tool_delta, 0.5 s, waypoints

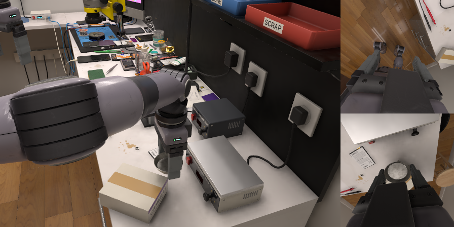R 11 471 502, 0 100 0, 30 1 -95, 69. L -410 292 702, 0 100 0, 91 0 -42, 94. Camera 565, 2 55 84, 100 -3 0

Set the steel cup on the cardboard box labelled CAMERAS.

R418503509500499506490 L500500500
